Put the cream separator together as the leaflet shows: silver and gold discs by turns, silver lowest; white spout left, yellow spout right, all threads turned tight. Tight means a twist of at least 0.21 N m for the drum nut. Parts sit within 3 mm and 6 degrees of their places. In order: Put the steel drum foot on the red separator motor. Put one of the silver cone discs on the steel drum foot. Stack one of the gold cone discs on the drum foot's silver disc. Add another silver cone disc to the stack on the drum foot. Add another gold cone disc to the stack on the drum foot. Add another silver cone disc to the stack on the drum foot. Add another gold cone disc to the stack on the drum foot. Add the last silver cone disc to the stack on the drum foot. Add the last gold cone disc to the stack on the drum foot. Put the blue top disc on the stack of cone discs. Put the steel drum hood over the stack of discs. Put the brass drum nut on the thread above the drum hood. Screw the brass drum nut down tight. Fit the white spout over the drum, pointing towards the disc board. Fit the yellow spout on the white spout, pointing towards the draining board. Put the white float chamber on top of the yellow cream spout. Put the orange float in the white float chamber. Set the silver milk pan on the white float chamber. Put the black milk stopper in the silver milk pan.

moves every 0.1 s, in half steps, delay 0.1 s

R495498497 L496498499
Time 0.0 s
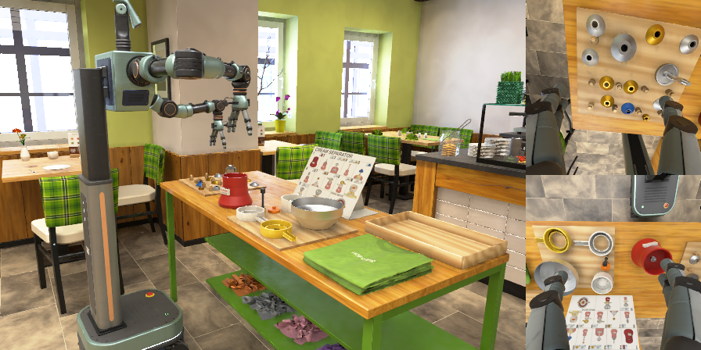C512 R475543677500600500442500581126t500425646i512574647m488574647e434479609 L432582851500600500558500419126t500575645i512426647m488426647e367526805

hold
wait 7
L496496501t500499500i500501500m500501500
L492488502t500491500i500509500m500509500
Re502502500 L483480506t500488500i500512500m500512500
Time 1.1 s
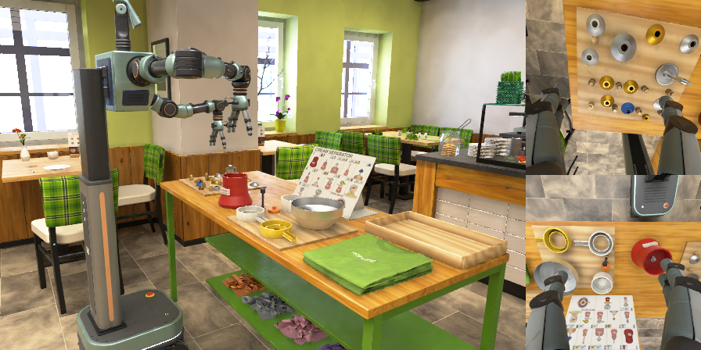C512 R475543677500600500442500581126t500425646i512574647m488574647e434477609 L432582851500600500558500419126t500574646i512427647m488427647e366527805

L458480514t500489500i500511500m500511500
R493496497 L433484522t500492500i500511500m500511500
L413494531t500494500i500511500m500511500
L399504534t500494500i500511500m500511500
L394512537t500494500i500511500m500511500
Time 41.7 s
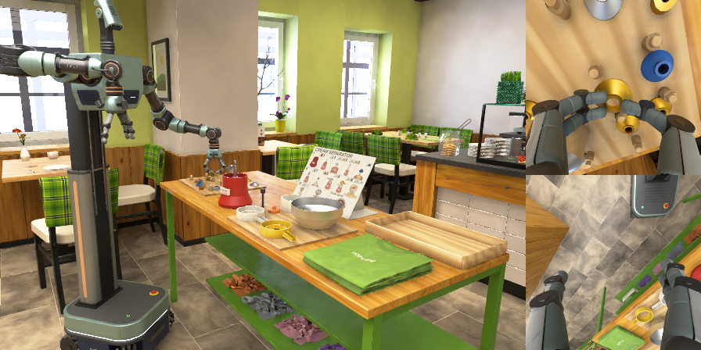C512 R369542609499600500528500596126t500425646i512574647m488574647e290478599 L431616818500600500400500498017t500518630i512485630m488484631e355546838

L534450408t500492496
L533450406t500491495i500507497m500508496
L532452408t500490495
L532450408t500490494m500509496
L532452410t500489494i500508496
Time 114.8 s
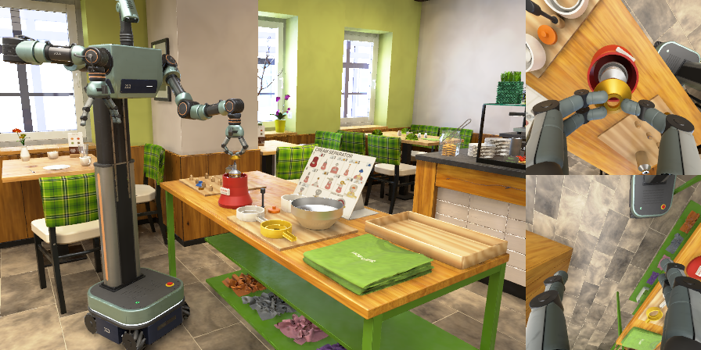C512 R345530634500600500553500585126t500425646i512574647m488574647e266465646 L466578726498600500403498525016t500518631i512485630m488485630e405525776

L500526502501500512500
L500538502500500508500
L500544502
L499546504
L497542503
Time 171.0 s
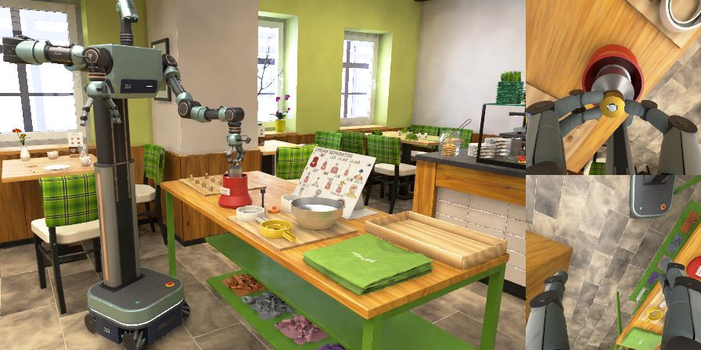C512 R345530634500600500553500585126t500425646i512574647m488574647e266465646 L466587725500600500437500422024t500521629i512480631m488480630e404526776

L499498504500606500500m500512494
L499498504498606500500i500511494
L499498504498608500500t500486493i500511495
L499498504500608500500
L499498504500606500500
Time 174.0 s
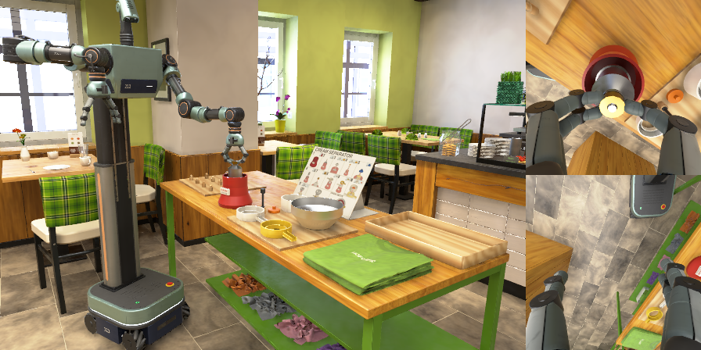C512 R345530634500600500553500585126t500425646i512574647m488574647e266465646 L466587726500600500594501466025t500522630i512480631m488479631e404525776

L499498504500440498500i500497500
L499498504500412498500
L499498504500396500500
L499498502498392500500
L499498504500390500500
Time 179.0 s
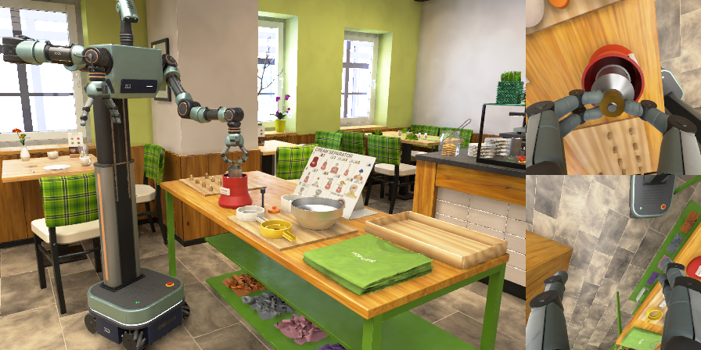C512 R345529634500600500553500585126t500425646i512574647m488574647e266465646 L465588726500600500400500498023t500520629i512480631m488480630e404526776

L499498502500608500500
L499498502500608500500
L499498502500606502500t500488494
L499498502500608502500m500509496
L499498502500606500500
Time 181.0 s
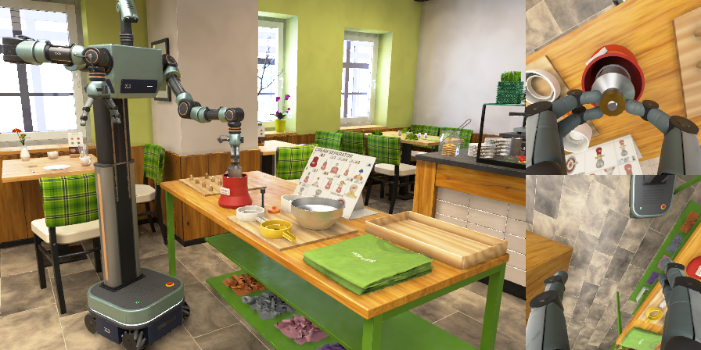C512 R345530634500600500553500585126t500425646i512574647m488574647e266465646 L466588726501600500479500598030t500524630i512476631m488478630e404526776

L499498502500446500500i500499500
L499498504500452500500
L499498504500472500500
L499498504498490500500
hold
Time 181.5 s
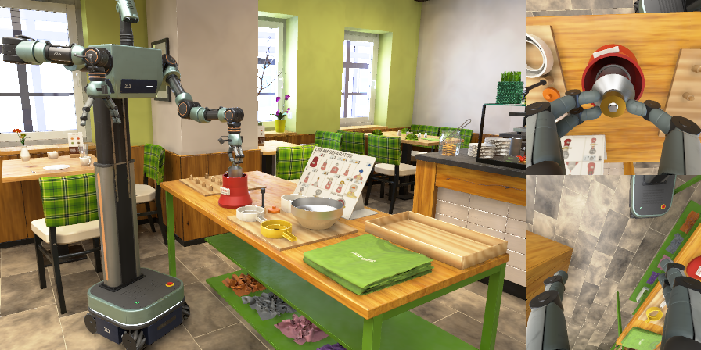C512 R345530634500600500553500585126t500425646i512574647m488574647e266465646 L466588726500600500453500588031t500525630i512476631m488477630e404526777

hold
L499498504500504500500t500495499i500505499m500504500
L499498504500506500500t500494499i500506499
L499498504500510500500t500499500m500504501
L499498504500516500500i500501500m500501500
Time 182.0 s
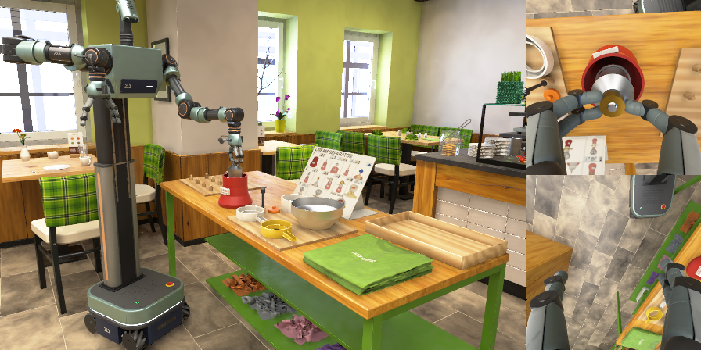C512 R345530634500600500553500585126t500425646i512574647m488574647e266465646 L466588726500600500457500590026t500522630i512479631m488480631e404526777

L499498504500524500500t500494497i500505498m500505498
L499498504500530500500t500486493i500510495m500510495
L499498504500534500500t500483490i500514493m500513493
L499498504500536500500
L499498502500536498500t500483491i500516493m500515493
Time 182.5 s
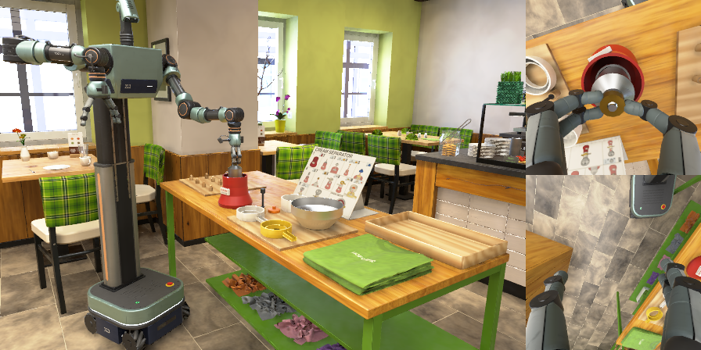C512 R345530634499600500553500585126t500425646i512574647m488574647e266465646 L466588726500600500485500599024t500521629i512479631m488480630e404526777

L499498502500534500500
L499498504500534500500i500516492
L497498505500534500500
L497498505502536500500
L495498503502534500500
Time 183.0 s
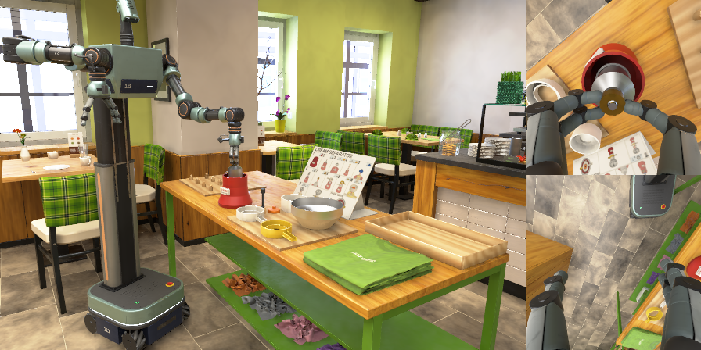C512 R345530634499600500553500585126t500425646i512574647m488574647e266465646 L466588726501600500513500599023t500520629i512479631m488482631e404526777

L495498503500522500500
hold
L493498506
hold
L497498503500500500500
hold
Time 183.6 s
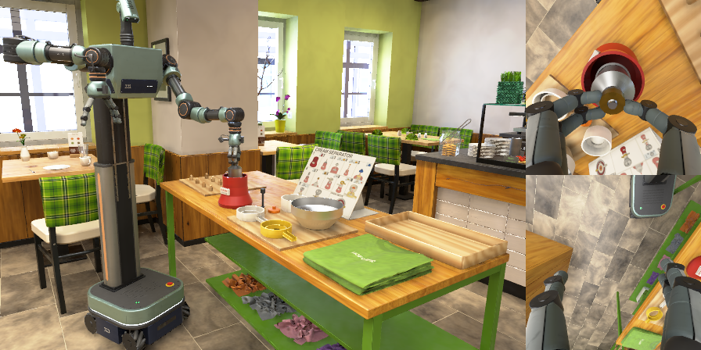C512 R345530634499600500553500585126t500425646i512574647m488574647e266465646 L466588726501600499522500598022t500520630i512478631m488483630e404526777

hold
hold
L499498502
hold
hold
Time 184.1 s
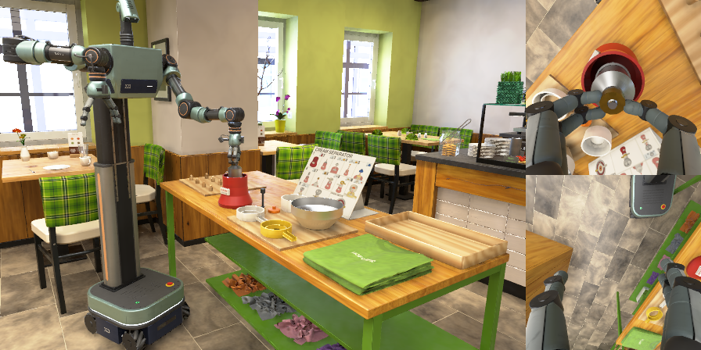C512 R345530634500600500553500585126t500425646i512574647m488574647e266465646 L466588726501600499522500598022t500520630i512479631m488483630e404526777

hold
Lt500484491m500511494
L495498505500496500500t500492496i500508497m500505497
L493498506500492500500t500501500i500501500m500499500
L493498506500484500500t500502500i500498500m500498500
L495498505500474500500t500503500i500497500m500497500
L497500503500460500500t500503500i500497500m500497500
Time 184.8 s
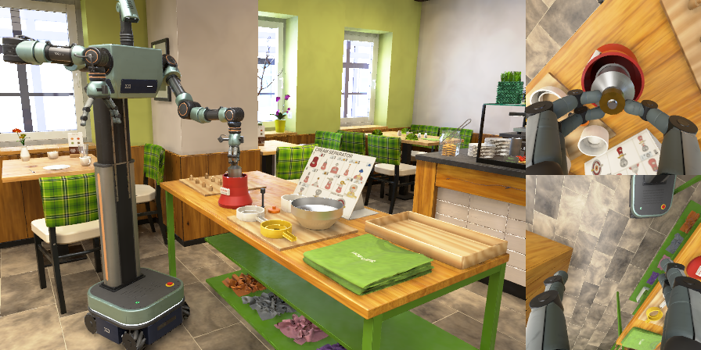C512 R345530634499600500553500585126t500425646i512574647m488574647e266465646 L466588726501600500513500599026t500522630i512477631m488481631e403527777

L499498502500450500500
L500498502500448500500i500500499m500498500
L501498504500454500500i500501500
L499498504500470500500
Lm500498500
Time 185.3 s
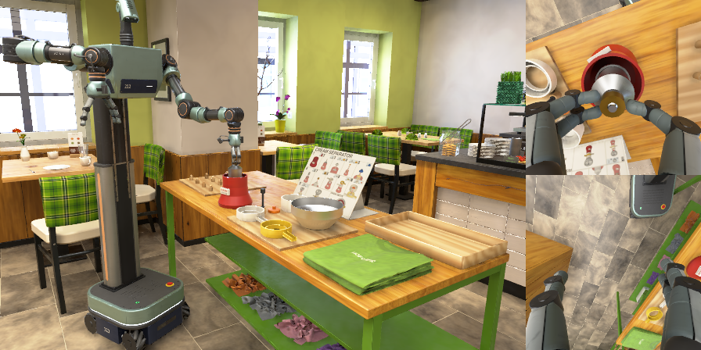C512 R345530634500600500553500585126t500425646i512574647m488574647e266465646 L466588726500600500473500596031t500525630i512476631m488478631e404526777

Lm500499500
Li500500499
Lt500495500i500505499m500505500
L500498502498504500500i500506500
L501498504498508500500t500495500i500505500m500505500
L499498504500512500500t500499499i500502499m500502499
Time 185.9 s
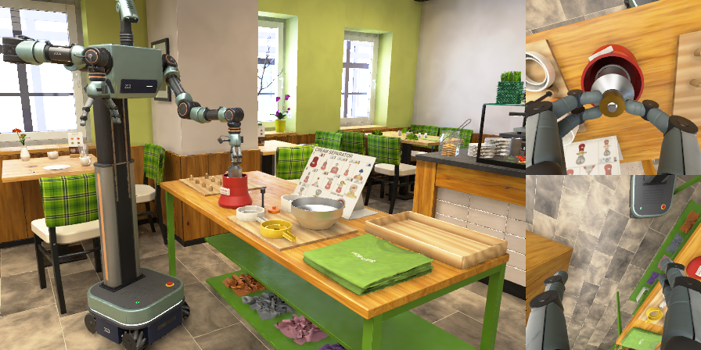C512 R345530634500600500553500585126t500425646i512574647m488574647e266465646 L466588726500600500472500596025t500522630i512479631m488480631e404526777

L499498504500516500500t500492495i500507496m500507496
L499498504500522500500t500485491i500512493m500513493
L499498504500530500500t500484490i500514492m500514492
L499496504500534500500t500483491i500515493m500515493
L497496505500536500500
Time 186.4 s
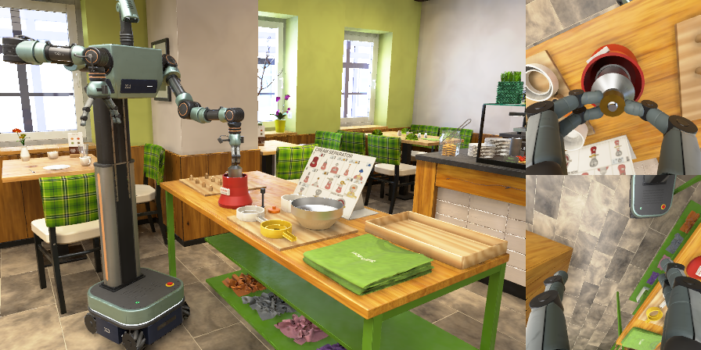C512 R345530634499600500553500585126t500425646i512574647m488574647e266465646 L466588726500600500491500600023t500521629i512479630m488481631e404526777

L495496505500536500500
L495498503500534500500i500517492
L493498504500528500500
L497496505500498500500
hold
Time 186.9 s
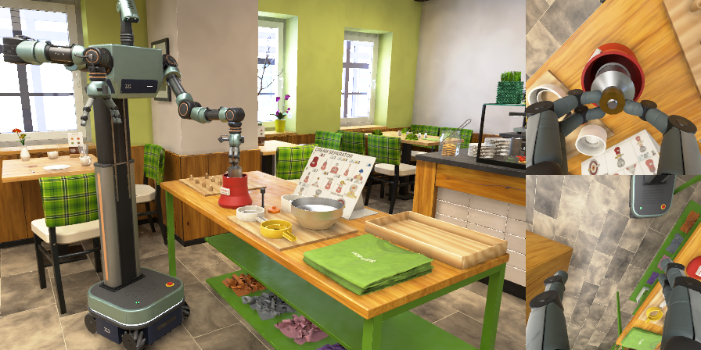C512 R345530634499600500553500585126t500425646i512574647m488574647e266465646 L467588726501600499517501599022t500520629i512478631m488483631e404526777

hold
hold
hold
L499498502500494500500
L499498502500486500500
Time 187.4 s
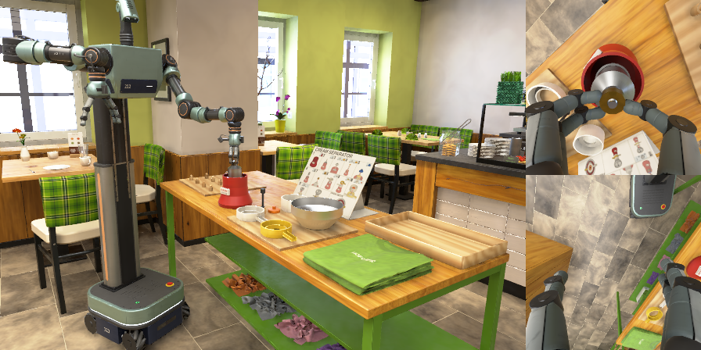C512 R345530634500600500553500585126t500425646i512574647m488574647e266465646 L466588726500600499511501599022t500520629i512478631m488483631e404526777

L499498502500482500500
L499498504500484500500
L499498504500488500500
hold
Li500518490m500512493
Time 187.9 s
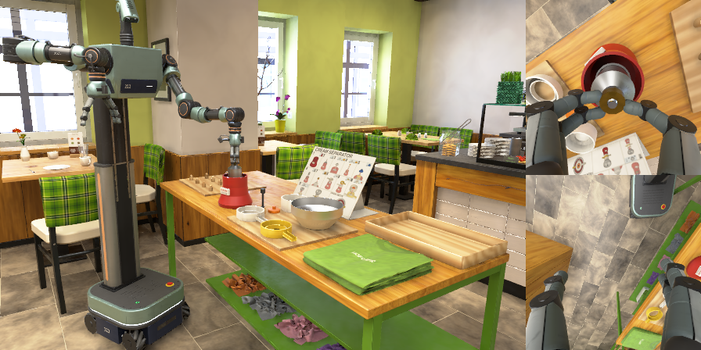C512 R345530634500600500553500585126t500425646i512574647m488574647e266465646 L466588726500600500498500600022t500520629i512478631m488483631e404526777

hold
Lt500488493i500514493m500509495
Lt500496498i500505498m500503499
L499496502500498500500t500501500i500499500m500499500
L499494502t500502500i500498500m500498500
L499492502t500503500i500497500m500496500
L499486502500496498500t500504500i500496500m500495500
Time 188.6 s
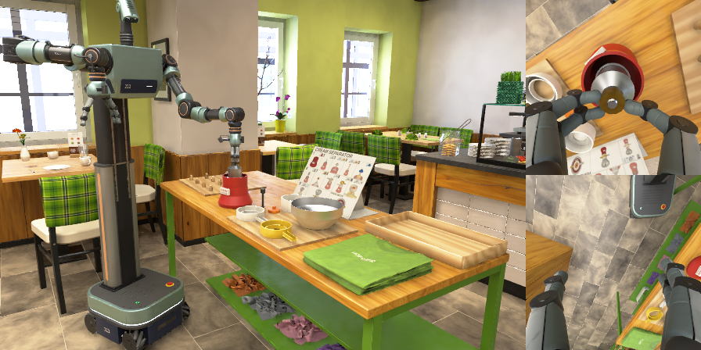C512 R345530634500600500553500585126t500425646i512574647m488574647e266465646 L466587726500600500497500600026t500522630i512476632m488481631e404526777

L499482504500488500500t500506500m500492500
L500472510500474500500t500504500i500499499m500495500
L504460516498460500500t500501500
L506452527498450500500
L511450538500444500500
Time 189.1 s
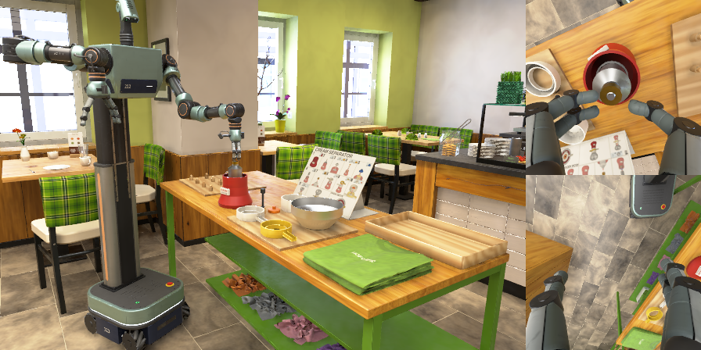C512 R345530634500600500553500585126t500425646i512574647m488574647e266465646 L467580728501600499476501597036t500527629i512474631m488474631e404527778

L513450546500442500500
L513454548500440502500
L513468548500446502500
L515482546500454502500
L508492535500468502500
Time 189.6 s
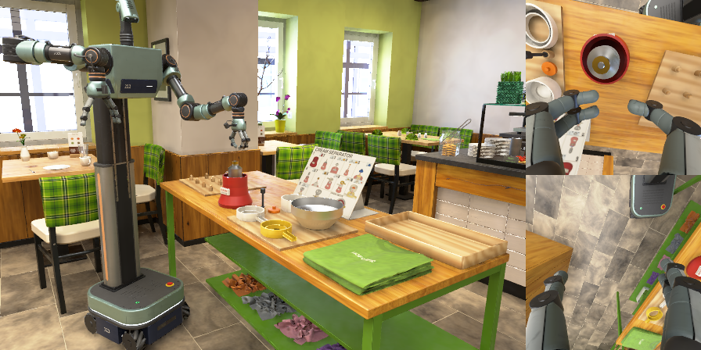C512 R345529634500600500553500585126t500425646i512574647m488574647e266465646 L470570739500600499431501573035t500527630i512474631m488474631e406529784

L505496523500480500500
L501498514500490500500
hold
hold
hold
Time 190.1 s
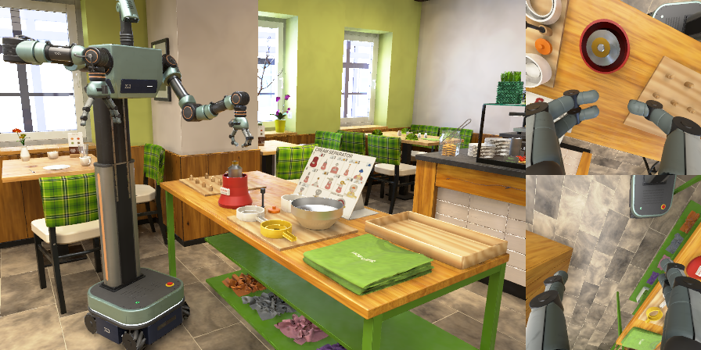C512 R345530634500600500553500585126t500425646i512574647m488574647e266465646 L471569743500600500422500563035t500527630i512474631m488474631e407530786

L500498502t500502502i500498502m500498502
Lt500511510i500488510m500488510
Lt500524516i500471516m500471516
Lt500536514i500464513m500464513
Lt500533506i500470505m500470505
Lt500521500i500484501
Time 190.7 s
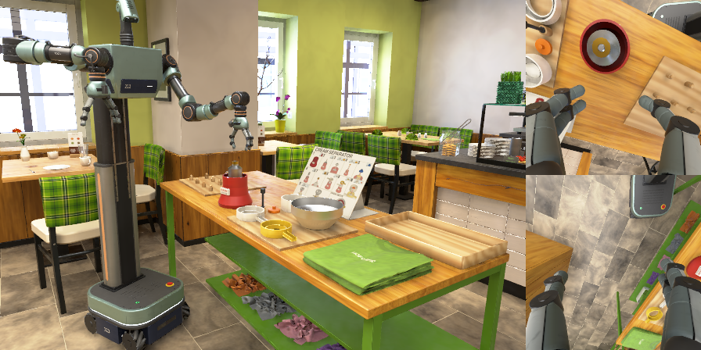C512 R345530634500600500553500585126t500425646i512574647m488574647e266465646 L472569743500600500422500563101t500558647i512440648m488440648e407530786

Lt500512498i500490499m500490499
Lt500505499
hold
hold
B501499500
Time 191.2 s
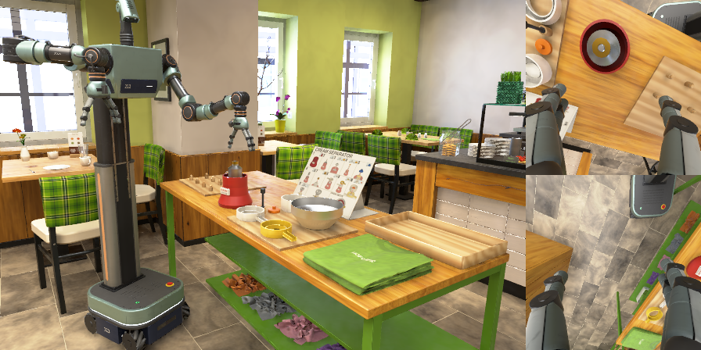C512 R345530634500600500553500585126t500425646i512574647m488574647e266465646 L472569743500600500423500563126t500575646i512426647m488426647e407530786

B502496502
B504492504
B507487506
B510482507
B512478510
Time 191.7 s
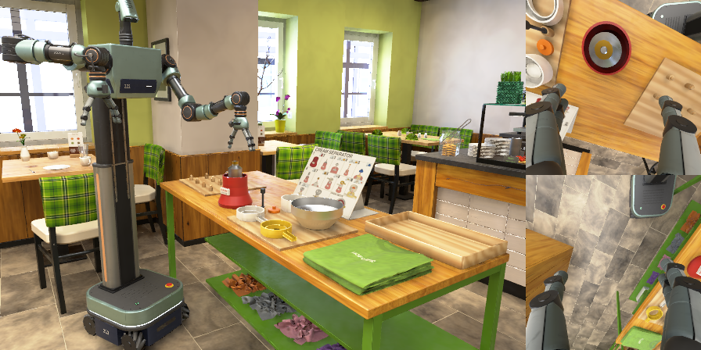C512 R347529630500600500552500586126t500425646i512574647m488574647e268465639 L472569740500600499422501562126t500575646i512426647m488426647e407530782

B515474512
B518469514
B519466515
B521462517
B523459518
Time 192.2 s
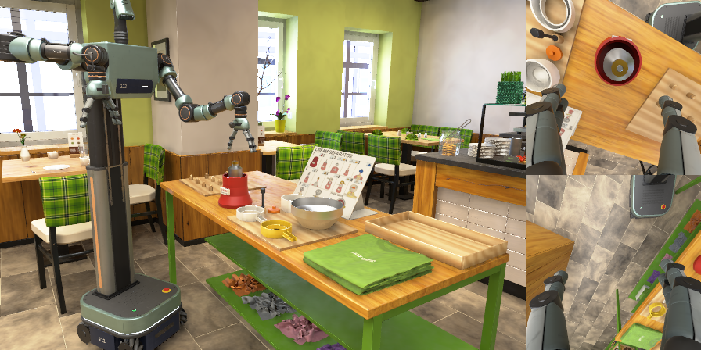C512 R355529610499600500547500588126t500425646i512574647m488574647e275465618 L473569727500600499418500557126t500575646i512426647m488426647e406530768

B526454520
B528452522
B530449523
B531446525
B532444526
